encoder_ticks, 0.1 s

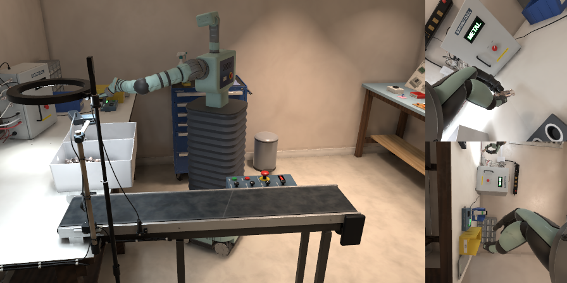R joints 21 62 -30 128 26 -47 18, 487 -219 1146, 78 -16 -61, 44 83 35, 19, tips 13 17 105, 13 61 105, 5 37 62. L joints 52 62 -56 82 50 -69 87, 607 405 1072, 18 14 -97, -89 -40 -22, 10, tips 14 -26 104, 20 -48 105, 6 -49 106. Torso joints 405. Base. Camera -925 2041 1754, 38 -84 -39, -91 -42 1
2289,2754,1704,3504,2344,1519,2247,19,13,17,105,13,61,105,5,37,62,2639,2752,1414,2983,2618,1258,3043,10,14,-26,104,20,-48,105,6,-49,106,405,0,0,2048

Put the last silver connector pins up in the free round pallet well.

2289,2755,1705,3504,2343,1519,2248,19,13,17,105,14,61,105,5,37,62,2665,2725,1370,2957,2703,1201,2913,0,16,-46,97,18,-40,102,5,-38,100,405,0,0,2048
